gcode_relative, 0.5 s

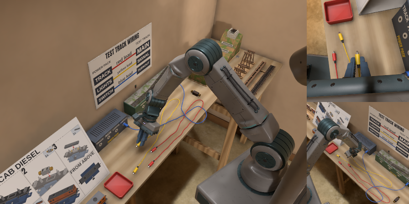R 517 225 71, -8 44 -90, 98 19 0, 12. Camera -186 676 1104, 58 -43 -69, -59 -80 0

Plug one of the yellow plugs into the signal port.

G91 G1 X59.6 Y-77.2 Z19.0 A-0.3 B-1.0 C-37.0 S0.1
